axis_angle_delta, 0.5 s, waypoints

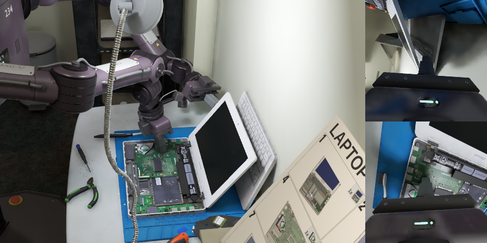R 469 160 26, 21 4 -98, 70 -71 12, 0. L 618 280 114, 72 -68 -13, 64 72 -25, 0. Base. Camera 718 -893 916, -14 79 -59, 98 21 4

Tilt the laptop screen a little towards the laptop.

right position: 0.0 -0.1 -1.0; rotation: -0.30 0.57 0.76 0.4; gripper: 0.0
left position: 0.3 0.0 -0.2; rotation: -0.22 0.97 -0.01 0.1; gripper: 0.3
base: 0.0 0.0 0.0
